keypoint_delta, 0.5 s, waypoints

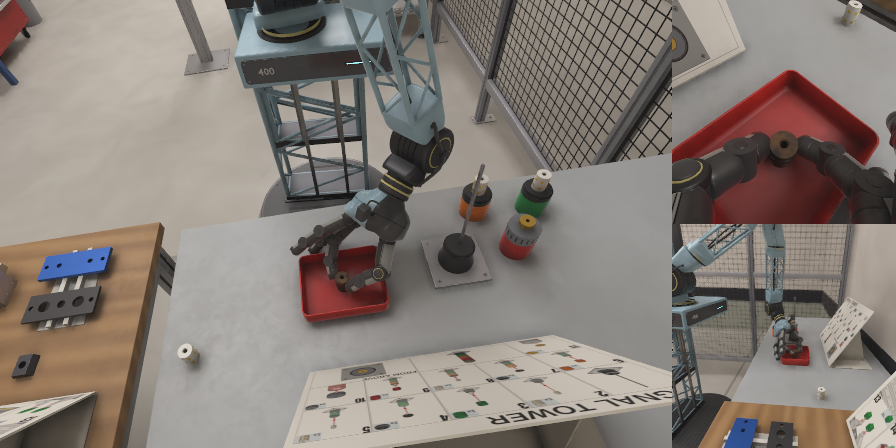R -46 625 346, -54 64 -54, -75 -7 66, 20, tips 0 -24 176, 30 99 175, 0 20 178, -30 94 176. Camera 664, -8 80 60, 100 10 0

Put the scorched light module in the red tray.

R499485499507500494491498508t500493500i500507496m500508500r500508496
